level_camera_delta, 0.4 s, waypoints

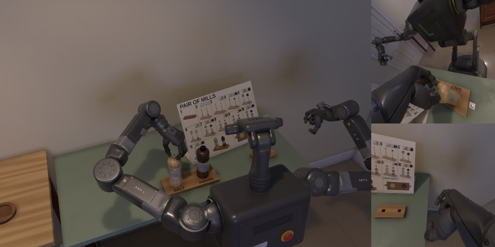R 536 989 1175, -39 92 -3, -6 0 100, 29, tips 16 17 107, 16 77 107, 6 43 74, -10 40 66, -21 40 59. L -66 972 993, -1 100 -1, -94 0 35, 24, tips 15 -27 124, 24 -66 125, 6 -65 125, -10 -42 56, -22 -42 51. Base. Camera 1164, -1 63 78, 100 2 0

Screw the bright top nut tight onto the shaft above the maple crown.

R500499499500500500500t500500500i500500500m500500499r500500500l500500500 L499500499501402500506t500503500i499497500m500497500r500502508l501503505 B500500500
